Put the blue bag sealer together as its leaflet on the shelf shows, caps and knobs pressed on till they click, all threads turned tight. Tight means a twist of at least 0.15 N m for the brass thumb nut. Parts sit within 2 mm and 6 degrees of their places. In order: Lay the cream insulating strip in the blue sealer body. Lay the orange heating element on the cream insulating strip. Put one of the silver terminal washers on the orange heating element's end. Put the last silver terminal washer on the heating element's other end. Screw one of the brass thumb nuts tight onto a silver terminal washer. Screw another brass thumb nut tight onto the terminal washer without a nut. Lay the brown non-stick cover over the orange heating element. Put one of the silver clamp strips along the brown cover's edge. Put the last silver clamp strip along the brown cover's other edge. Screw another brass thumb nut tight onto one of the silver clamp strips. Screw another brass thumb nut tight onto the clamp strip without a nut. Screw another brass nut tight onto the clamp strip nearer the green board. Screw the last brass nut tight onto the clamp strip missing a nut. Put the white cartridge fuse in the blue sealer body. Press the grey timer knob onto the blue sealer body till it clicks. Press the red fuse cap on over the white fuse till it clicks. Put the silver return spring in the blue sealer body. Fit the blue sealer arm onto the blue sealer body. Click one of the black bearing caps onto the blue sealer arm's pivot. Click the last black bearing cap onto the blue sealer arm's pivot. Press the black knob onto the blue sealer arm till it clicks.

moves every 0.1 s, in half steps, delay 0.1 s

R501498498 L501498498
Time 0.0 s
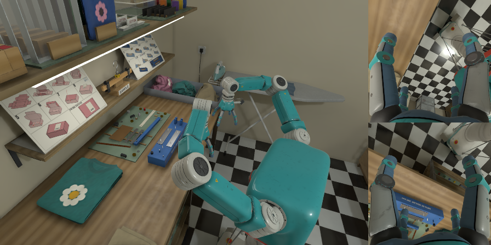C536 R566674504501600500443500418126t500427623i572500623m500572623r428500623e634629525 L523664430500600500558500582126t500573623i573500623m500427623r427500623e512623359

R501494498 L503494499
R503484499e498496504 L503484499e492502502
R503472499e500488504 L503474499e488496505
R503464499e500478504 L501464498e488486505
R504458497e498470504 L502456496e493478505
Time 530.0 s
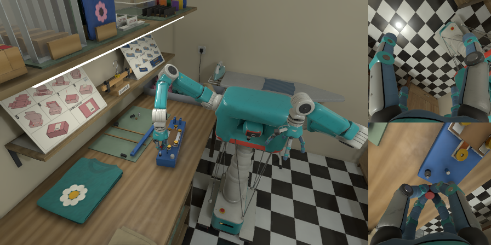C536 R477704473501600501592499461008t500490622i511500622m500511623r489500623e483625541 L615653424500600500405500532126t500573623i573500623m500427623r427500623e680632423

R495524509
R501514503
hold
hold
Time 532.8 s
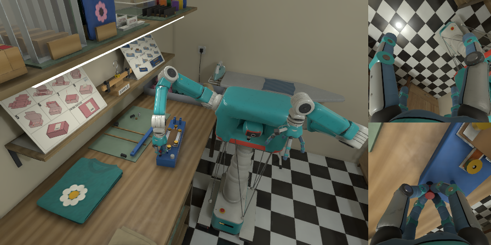C536 R475715475501600501592500461008t500490622i511500622m500511623r489500622e482627538 L615653425500600500405500532126t500573623i573500623m500427623r427500623e680632423

hold
R502498501
hold
hold
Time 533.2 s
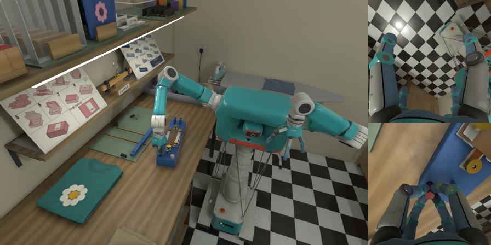C536 R475715475501600501592500461008t500490622i511500622m500511623r489500622e482627538 L615653425500600500405500532126t500573623i573500623m500427623r427500623e680633423

R502502501
R502508501
R499512502
R499516502
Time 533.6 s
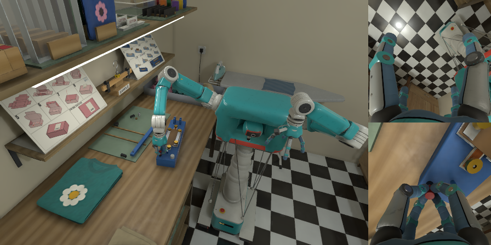C536 R476715475501600501592500461008t500490622i511500622m500511623r489500622e482627538 L615653425500600500405500532126t500573623i573500623m500427623r427500623e680632423

R499520502
R501522503t500525481m500465470r534500471
R501524503
R499526502
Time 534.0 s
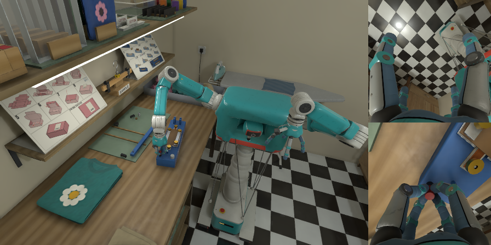C536 R476716475500600501592500461008t500490622i511500622m500511622r490500622e482627537 L615653425500600500405500532126t500573623i573500623m500427623r427500623e680632423

hold
hold
hold
R501520503
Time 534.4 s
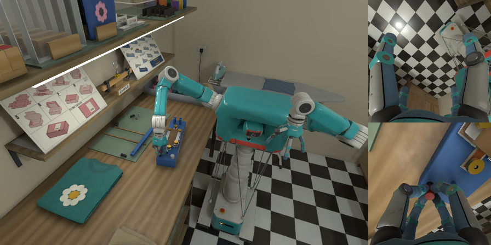C536 R476716475500600501592500461008t500490622i511500622m500511622r490500622e482627537 L615653425500600500405500532126t500573623i573500623m500427623r427500623e680633423

R501514503
R499506502
R501500503
R501498503
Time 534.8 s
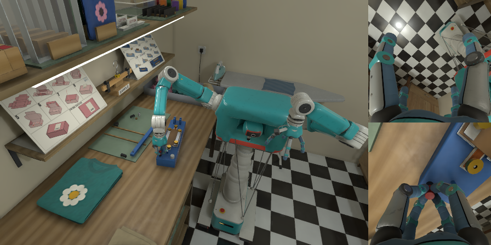C536 R475715475501600501592500461008t500490622i511500622m500511622r490500622e482627538 L615653425500600500405500532126t500573623i573500623m500427623r427500623e680633423

R499496502
hold
hold
R501494503
